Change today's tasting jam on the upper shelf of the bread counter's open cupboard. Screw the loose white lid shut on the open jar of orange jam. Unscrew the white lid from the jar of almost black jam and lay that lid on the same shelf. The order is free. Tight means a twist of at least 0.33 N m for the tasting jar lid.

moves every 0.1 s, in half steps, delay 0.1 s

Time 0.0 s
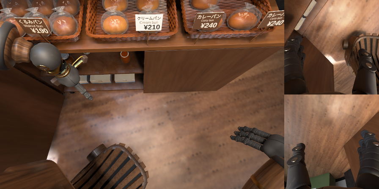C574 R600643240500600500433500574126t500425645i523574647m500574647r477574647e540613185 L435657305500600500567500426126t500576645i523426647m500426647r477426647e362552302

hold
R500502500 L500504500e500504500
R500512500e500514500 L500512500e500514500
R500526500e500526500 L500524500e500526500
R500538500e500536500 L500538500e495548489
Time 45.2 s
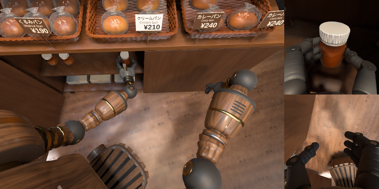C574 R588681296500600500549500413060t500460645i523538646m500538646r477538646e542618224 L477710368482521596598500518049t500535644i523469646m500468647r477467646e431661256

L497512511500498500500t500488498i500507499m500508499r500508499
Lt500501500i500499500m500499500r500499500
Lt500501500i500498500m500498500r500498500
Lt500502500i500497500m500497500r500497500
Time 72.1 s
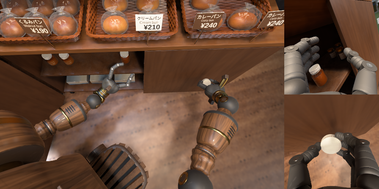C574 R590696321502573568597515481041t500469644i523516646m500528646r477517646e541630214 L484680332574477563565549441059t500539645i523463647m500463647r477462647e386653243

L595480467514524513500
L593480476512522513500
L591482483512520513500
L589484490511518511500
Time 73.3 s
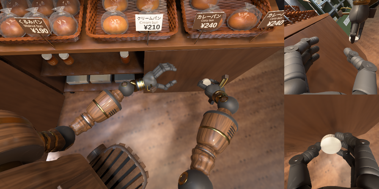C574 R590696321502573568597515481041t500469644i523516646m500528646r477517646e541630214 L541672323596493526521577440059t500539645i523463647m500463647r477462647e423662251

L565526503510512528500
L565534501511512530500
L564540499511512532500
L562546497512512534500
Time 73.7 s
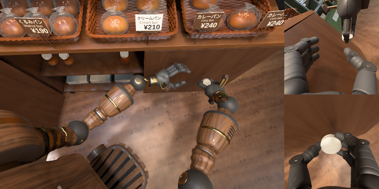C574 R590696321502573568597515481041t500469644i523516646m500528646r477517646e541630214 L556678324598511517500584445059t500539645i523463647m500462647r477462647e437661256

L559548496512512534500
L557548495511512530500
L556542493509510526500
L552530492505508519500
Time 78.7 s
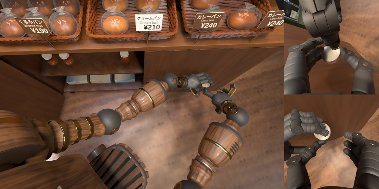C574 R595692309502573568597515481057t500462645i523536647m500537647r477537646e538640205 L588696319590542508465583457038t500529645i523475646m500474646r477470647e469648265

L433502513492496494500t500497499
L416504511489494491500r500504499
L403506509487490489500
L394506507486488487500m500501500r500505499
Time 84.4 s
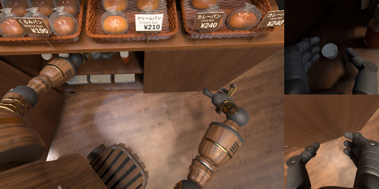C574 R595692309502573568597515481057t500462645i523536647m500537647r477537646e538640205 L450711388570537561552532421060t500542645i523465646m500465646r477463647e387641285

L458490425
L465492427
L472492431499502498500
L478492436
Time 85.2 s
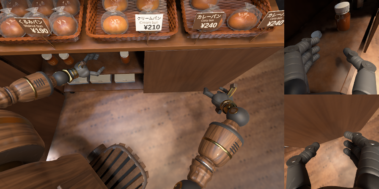C574 R595692309502573568597515481057t500462645i523536647m500537647r477537646e538640205 L438707357571538560551532420056t500538645i523464646m500464646r477463647e360626272

L539500446500496500500r500491500
L551504451500496500500
L550506463t500502500
L541506476
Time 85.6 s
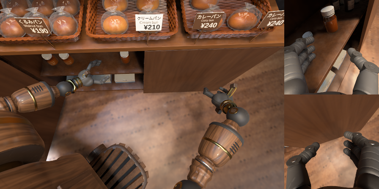C574 R595692309502573568597515481057t500462645i523536647m500537647r477537646e538640205 L446707345569538562553532421080t500549645i523452646m500452647r477452647e360629263

L523502487
hold
L500498500
hold
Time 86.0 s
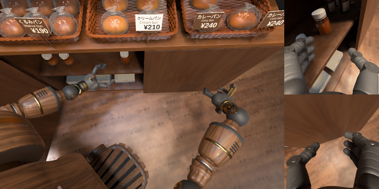C574 R595692309502573568597515481057t500462645i523536647m500537647r477537646e538640205 L451708342569538562553532422081t500550645i523452646m500452646r477452647e362633259

hold
hold
hold
hold
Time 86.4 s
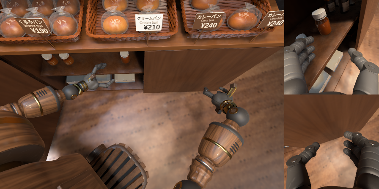C574 R595692309502573568597515481057t500462645i523536647m500537647r477537646e538640205 L451708342569538562553532421081t500550645i523452646m500452646r477452647e362633259

hold
hold
hold
hold
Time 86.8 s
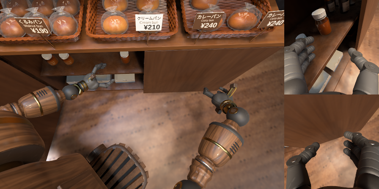C574 R595692309502573568597515481057t500462645i523536647m500537647r477537646e538640205 L451708342569538562553532421081t500550645i523452646m500452646r477452647e362633259

done
